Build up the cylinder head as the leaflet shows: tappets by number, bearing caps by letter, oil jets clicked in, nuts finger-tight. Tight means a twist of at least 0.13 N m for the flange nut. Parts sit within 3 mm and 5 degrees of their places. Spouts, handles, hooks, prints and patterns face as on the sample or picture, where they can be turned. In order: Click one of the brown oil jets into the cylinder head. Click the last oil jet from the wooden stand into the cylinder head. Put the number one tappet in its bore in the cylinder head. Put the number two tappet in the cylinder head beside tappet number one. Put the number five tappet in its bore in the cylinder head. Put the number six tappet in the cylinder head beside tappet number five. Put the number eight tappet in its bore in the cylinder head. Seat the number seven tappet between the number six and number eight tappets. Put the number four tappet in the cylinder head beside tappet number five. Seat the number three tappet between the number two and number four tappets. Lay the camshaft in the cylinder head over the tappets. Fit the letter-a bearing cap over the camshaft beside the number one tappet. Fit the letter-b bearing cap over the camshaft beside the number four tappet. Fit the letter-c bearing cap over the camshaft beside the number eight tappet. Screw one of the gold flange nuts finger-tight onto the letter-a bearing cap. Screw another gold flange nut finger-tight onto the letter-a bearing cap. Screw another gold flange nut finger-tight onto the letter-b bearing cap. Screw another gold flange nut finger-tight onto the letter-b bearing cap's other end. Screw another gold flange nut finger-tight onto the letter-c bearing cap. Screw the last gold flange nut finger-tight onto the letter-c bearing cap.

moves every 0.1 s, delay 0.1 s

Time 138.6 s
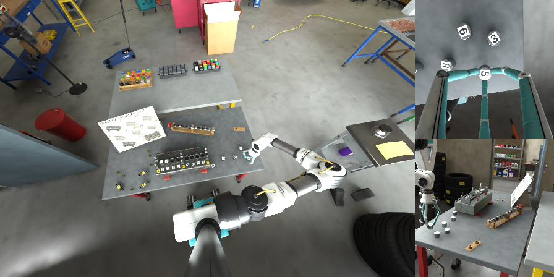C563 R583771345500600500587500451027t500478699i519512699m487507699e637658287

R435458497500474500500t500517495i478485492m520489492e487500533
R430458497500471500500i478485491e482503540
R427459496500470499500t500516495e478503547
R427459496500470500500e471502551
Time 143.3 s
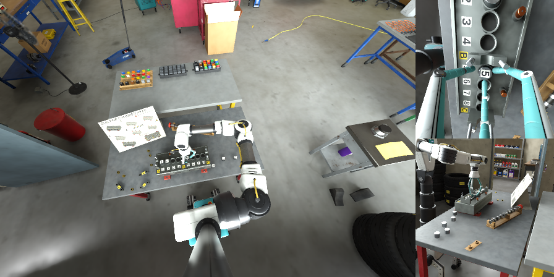C563 R463754341500600500525500597042t500466701i523515699m482510698e551669351

Rt500505499i506498502
Rt500502499i504496501
Ri503494502
Ri501493501
Ri500492499
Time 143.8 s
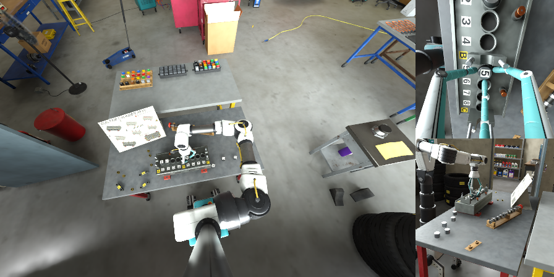C563 R463754341499600500526500597037t500473699i525515700m484510698e551669351

Ri499493498
Ri502497498
Ri503500498
R499498498i505503498
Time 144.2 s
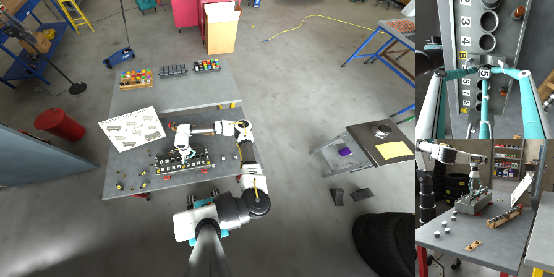C563 R463754341499600500526500597034t500473699i522511699m484510698e551669351

R498494498i506505500
R498488499i506506502
R499477499i502504502e501484502
R502466499i497500502e503480502
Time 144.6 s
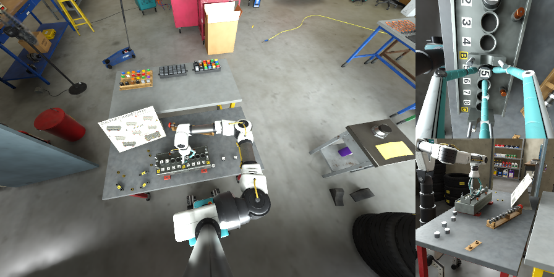C563 R463752341500600500526500597038t500473699i526516698m484510698e550668351

R509456501500502499500i497498501m500500501e511476502
R518454504500505499500i499497500e522476501
R532458508500508500500
R546467511500511500500m499500500
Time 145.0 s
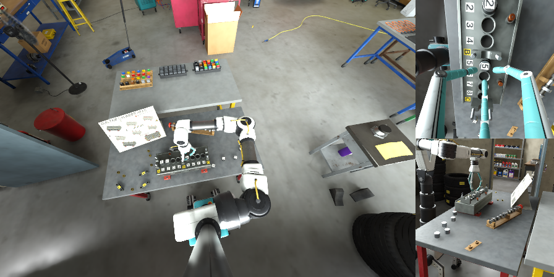C563 R466740341500600500527500596037t500473699i524516700m483510699e554661352

R560478514500515500500
R570487517500517500500
R574495519499519499500
R575502519499519499500
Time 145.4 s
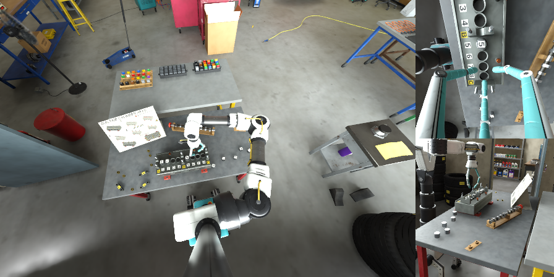C563 R483731346499600501541500591037t500473699i525515699m483510699e573657349

R574509518499519499500
R573516518500518499500e567504464
R572522517500518499500e563504461
R571527517501517499500
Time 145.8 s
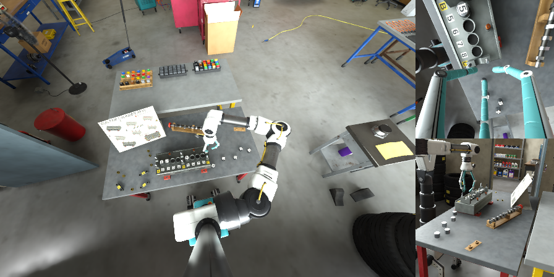C563 R508734353499600500560501580038t500473699i525515699m483510699e595658340

R569531517500517499500
R569532517500517499500
R570532517500518500500
R570532517501518500500
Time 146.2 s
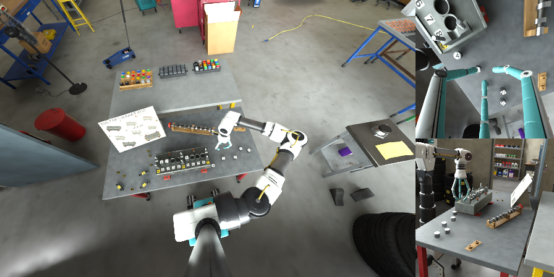C563 R531744359500600499575500567038t500473699i525515699m483510699e612660327

R571532517501518499500
R569532517501517499500
R566532516500516499500
R560531515500515500500
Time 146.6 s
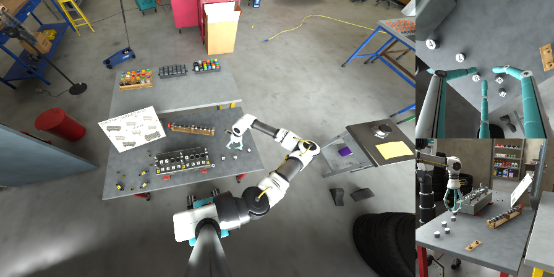C563 R554755365500600500587500550038t500473699i525515699m483510699e623662314

R549528512501512500500
R537524509501509500500
R522518505501506499500e504500494
R511512502e501498499
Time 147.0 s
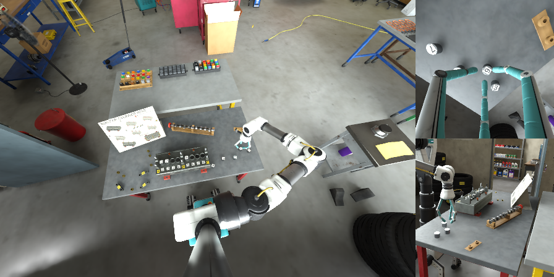C563 R571765370499600500593501536038t500473699i525515699m483510699e627663307

Re500500500
hold
hold
hold
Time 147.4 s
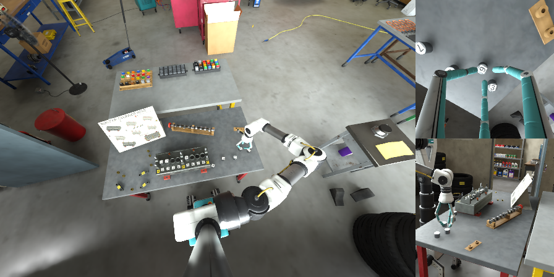C563 R575768371500600500594500534038t500473699i525515699m483510699e628663307

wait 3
Rt500491500i496498500m496502500
hold
Rt500491500i497498500
hold
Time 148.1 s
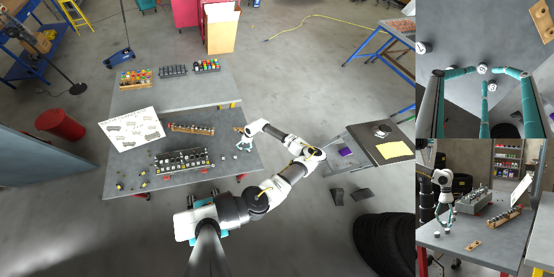C563 R574768371500600500594500534042t500466699i522513699m480511699e628663307

hold
hold
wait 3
R500504499500499500500
R500511499
